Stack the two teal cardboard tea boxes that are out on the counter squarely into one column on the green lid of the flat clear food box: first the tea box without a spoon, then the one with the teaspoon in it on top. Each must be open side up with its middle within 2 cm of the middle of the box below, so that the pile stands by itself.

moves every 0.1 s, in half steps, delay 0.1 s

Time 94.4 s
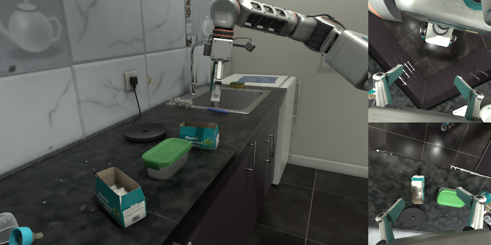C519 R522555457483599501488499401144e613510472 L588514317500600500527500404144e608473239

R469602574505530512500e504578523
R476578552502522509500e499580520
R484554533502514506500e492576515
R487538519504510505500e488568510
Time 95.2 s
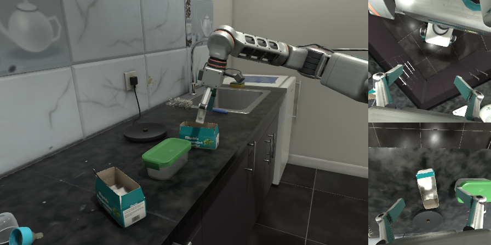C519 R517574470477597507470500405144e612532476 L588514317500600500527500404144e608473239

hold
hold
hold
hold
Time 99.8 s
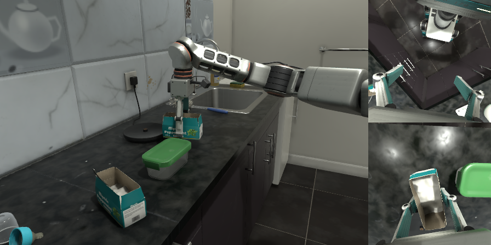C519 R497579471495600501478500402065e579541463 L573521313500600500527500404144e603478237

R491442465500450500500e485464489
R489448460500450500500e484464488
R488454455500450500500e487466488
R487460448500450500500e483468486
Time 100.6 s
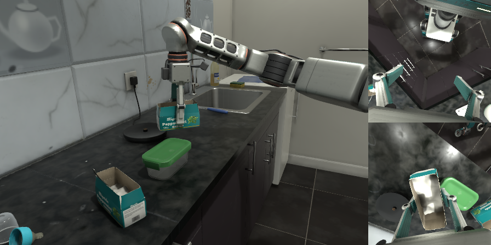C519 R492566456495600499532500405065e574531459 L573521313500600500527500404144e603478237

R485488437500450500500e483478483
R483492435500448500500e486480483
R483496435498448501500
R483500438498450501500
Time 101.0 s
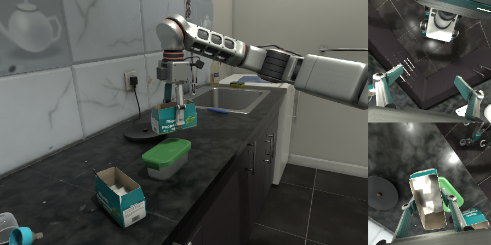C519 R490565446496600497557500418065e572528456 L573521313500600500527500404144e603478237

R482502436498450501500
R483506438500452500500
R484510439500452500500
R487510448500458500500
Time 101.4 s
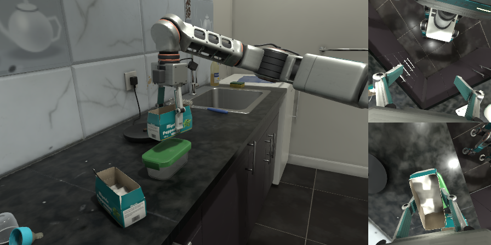C519 R487566437496600496576500436065e568527453 L573521313500600500527500404144e603478237

R489512457500464500500
R491510468500474500500
R494510478500480500500
hold
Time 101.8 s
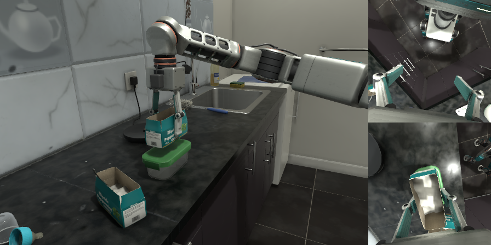C519 R486568431497600496586500449065e566527451 L573521313500600500527500404144e603478237

hold
hold
hold
R499512498
R499524498
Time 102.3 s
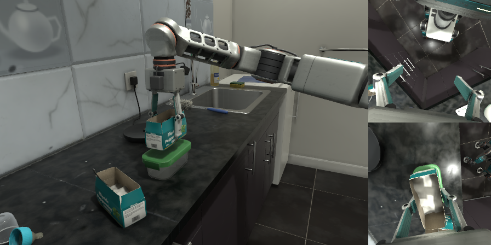C519 R485568430497600495588500452065e566528451 L573521313500600500527500404144e603478237

R499532498
R500530500
R502526499
R502518499
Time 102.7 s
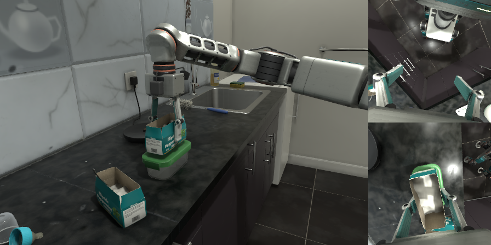C519 R485573430497600495587500452065e566530452 L573521313500600500527500404144e603478237

hold
hold
hold
R498502501500500500531
hold
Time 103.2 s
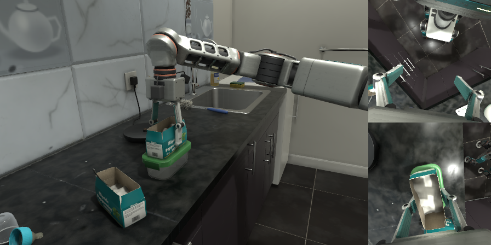C519 R485575430497600495588500452065e566531452 L573521313500600500527500404144e603478237

hold
hold
hold
hold
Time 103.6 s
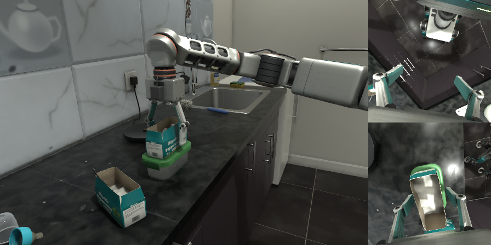C519 R485575430497600495588500452096e566531452 L573521313500600500527500404144e603478237

R500496500
R501478502
R501454502
R503420503500496500500
R504392502502492499500
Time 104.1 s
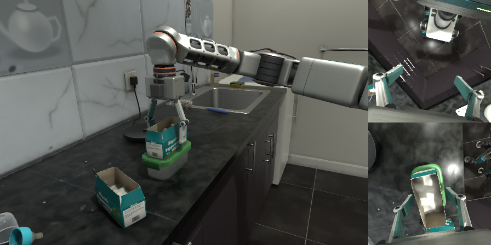C519 R485571430497600495588500452096e566528451 L573521313500600500527500404144e603478237

R502374493506480498500
R497366476507468496540e480394440 Le500500500
R492372451510458496540e474384422
R485382428513452497540e474384406
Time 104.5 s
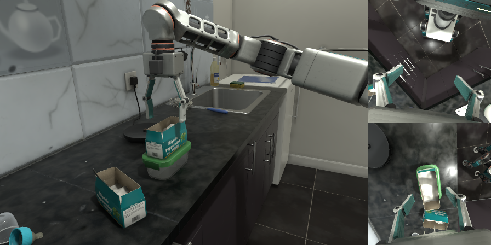C519 R485553428499600497592500462100e563514443 L573521313500600500527500404144e603478237

R480404406514452498535
R472426389514450498500
R466456376513452499500
R463480368513450499500
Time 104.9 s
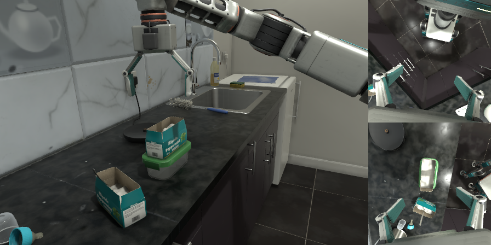C519 R482538414500600504599500487144e558501427 L573521313500600500527500404144e603478237

R460508365513450499500
R457530368513450502500
R456554376513452502500
R455574388511452504500
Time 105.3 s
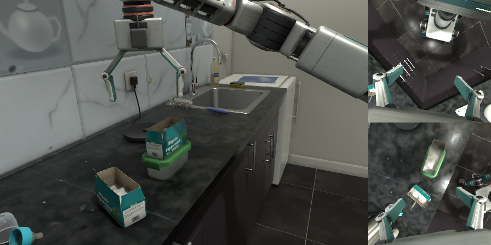C519 R476538393499599511599500514144e551501411 L573521313500600500527500404144e603478237

R456594406511450504500
R456610422510450505500
R459624443511450506500
R462630462509452508500
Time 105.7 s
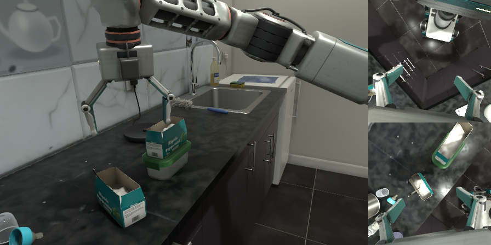C519 R469553379493598517592499540144e546509405 L573521313500600500527500404144e603478237

R467624481508456506500
R472612495507460508500
R479586503505468506500
R485562505502478506500
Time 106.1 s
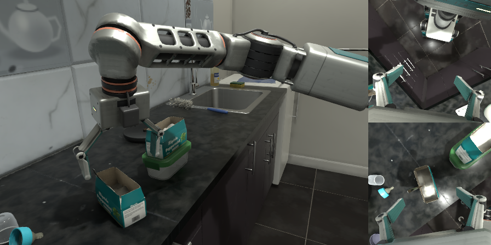C519 R464572375486597519580499560144e544519408 L573521313500600500527500404144e603478237

R493536504
R497518503501494502500
hold
R500502500500498500500
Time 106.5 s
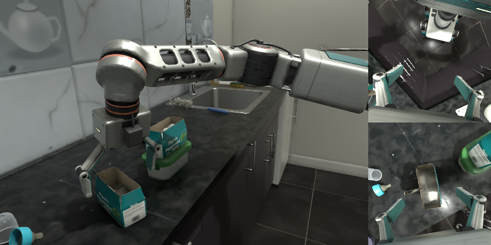C519 R462578376483597519575500566144e543521410 L573521313500600500527500404144e603478237

hold
hold
R497522505500502500500
R495544510
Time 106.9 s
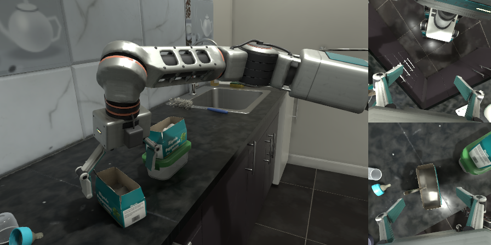C519 R462578376483597519575500567144e543521411 L573521313500600500527500404144e603478237

R493564514
R492568515500502500466
R492556512
R494542508500502500500
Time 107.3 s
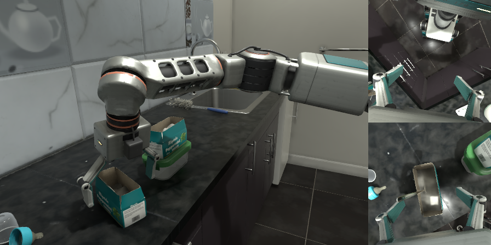C519 R461587378483597519575500566144e543527412 L573521313500600500527500404144e603478237

R495526504
hold
hold
R500500500500500500460
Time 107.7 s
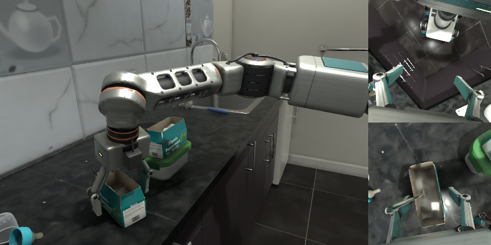C519 R461591379483597520576500565110e542528412 L573521313500600500527500404144e603478237

R500500500500500500460
R500500500500500500466
hold
hold
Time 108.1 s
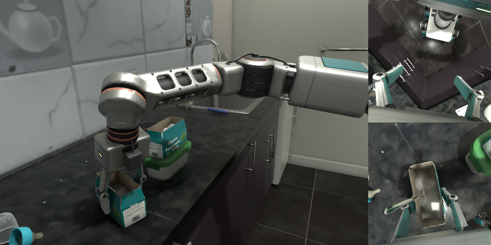C519 R461592379483597520576500565070e542528412 L573521313500600500527500404144e603478237

hold
hold
hold
R500480500
R500458500500502500500
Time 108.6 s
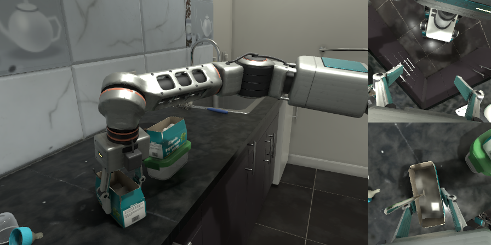C519 R461591379483597520576500565065e542528412 L573521313500600500527500404144e603478237

R501428502500510500500
R504406505500520500500
R506392510500534500500
R509386516500544500500
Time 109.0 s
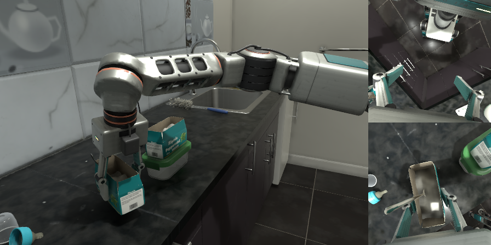C519 R461577380486597521583500556065e543522409 L573521313500600500527500404144e603478237

R513384524500550500500
R516386531500552500500
R523390541500552500500
R526396551500552500500
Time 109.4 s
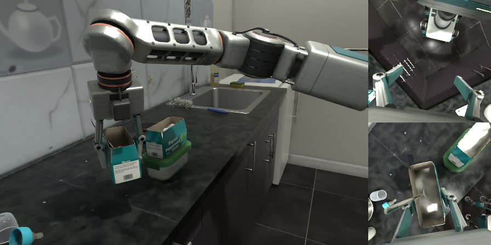C519 R463561384491597524594500534065e544512404 L573521313500600500527500404144e603478237

R532406565502552499500
R537418576502552499500
R541434587502552499500
R546448593500554500500
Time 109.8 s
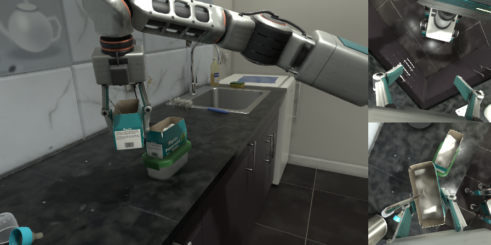C519 R468548395498597525600500507065e547505404 L573521313500600500527500404144e603478237

R550466600500554500500
R551480604503552500500
R552496606502552499500
R549508603502550499500
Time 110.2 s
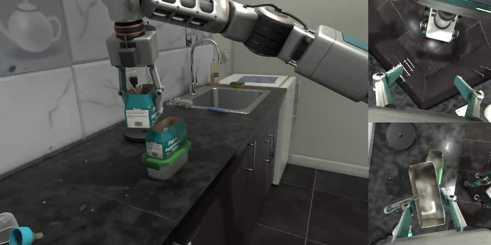C519 R476544410505597525598500479065e552502415 L573521313500600500527500404144e603478237

R546516593500546500500
R540520579500540500500
R530520559502532499500
R521518540502522499500
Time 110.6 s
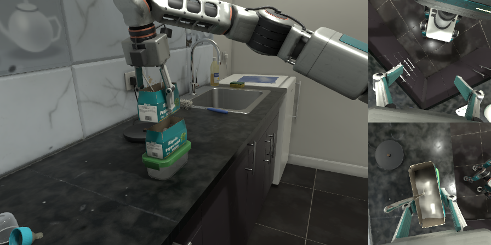C519 R483546424510597523590501457065e556503426 L573521313500600500527500404144e603478237

R511514522502514499500
hold
hold
hold
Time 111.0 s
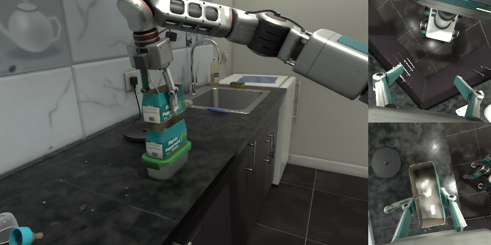C519 R484548427512597523587500451065e556504428 L573521313500600500527500404144e603478237

hold
R499512498
R499522498499498498500
R499530498
R500530500
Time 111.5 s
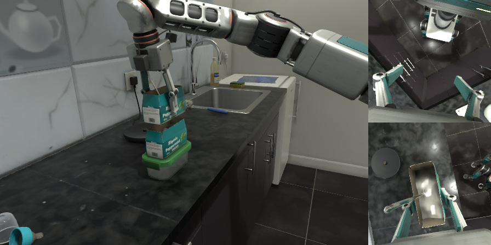C519 R484550427513597523587500451065e556506428 L573521313500600500527500404144e603478237

R500524500
R502518499
hold
hold
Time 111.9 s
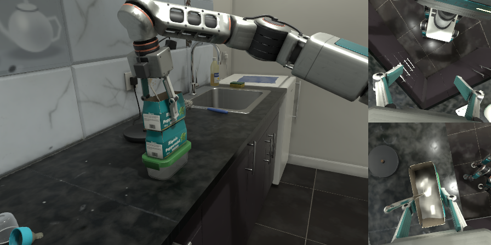C519 R484554427513597522588499452065e556508430 L573521313500600500527500404144e603478237

hold
hold
R500502500500500500531
hold
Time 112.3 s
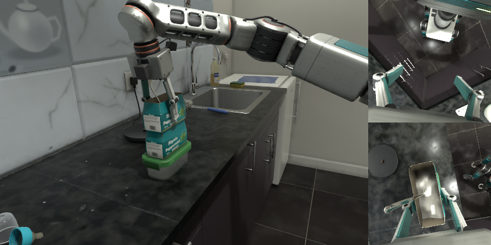C519 R484554426513597522588500452065e556508430 L573521313500600500527500404144e603478237

hold
hold
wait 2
R499490498
R496472493
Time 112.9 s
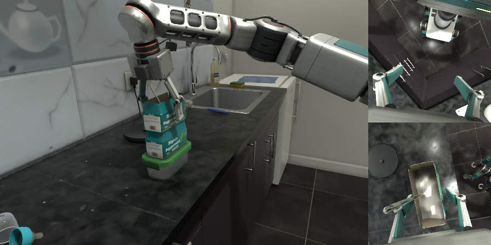C519 R484555426513597522588500452096e556508430 L573521313500600500527500404144e603478237

R492446488
R490420479
R487402476
R486394475
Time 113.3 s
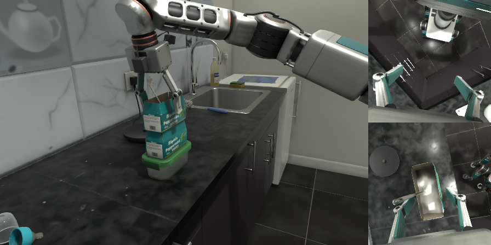C519 R483546425513597522588499452096e555502422 L573521313500600500527500404144e603478237

R489392475
R499390472503500503500
R511394470502500506500
R522416473504500510500
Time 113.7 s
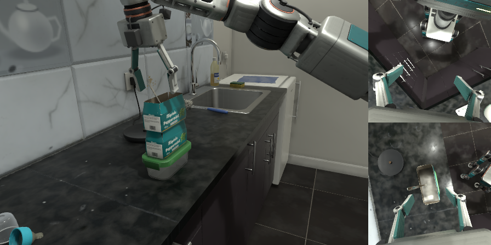C519 R482530421513597522587500452096e552496405 L573521313500600500527500404144e603478237

R527444482503500513500
R529466488503500519500
R528476489504500520500
R531476487504500523500
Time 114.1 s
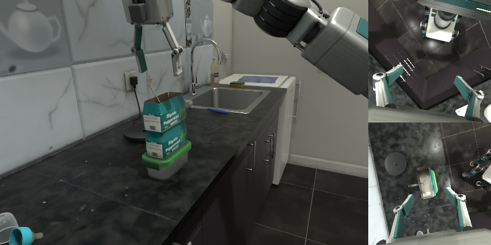C519 R485521418506597524587507452096e560489415 L573521313500600500527500404144e603478237

R538474483504500526500
R538476486504500526500
R533480490503500521500
R522488492502500514500
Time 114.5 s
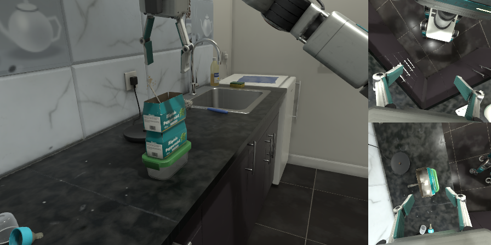C519 R491517416492596527585520452096e568488429 L573521313500600500527500404144e603478237

L499500498
R503498497500500503500
hold
hold
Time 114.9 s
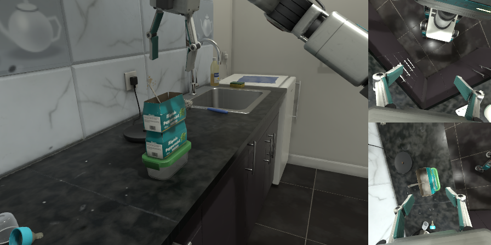C519 R493516415488595527584525452096e569489431 L573521313500600500527500404144e603478237

hold
R502500499
hold
hold
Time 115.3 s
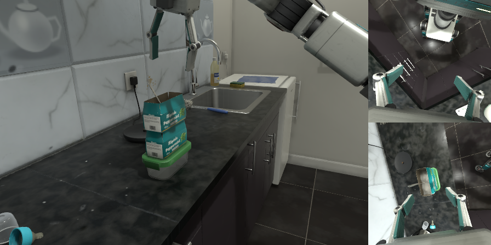C519 R493516415488595527584524452096e569489431 L573521313500600500527500404144e603478237

hold
hold
hold
hold
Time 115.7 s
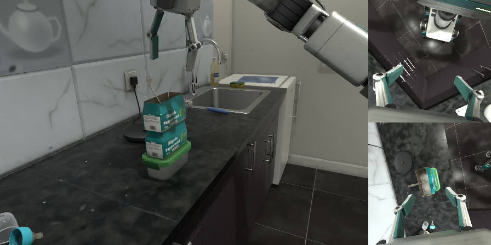C519 R493516415488595527584524452096e569489431 L573521313500600500527500404144e603478237

done
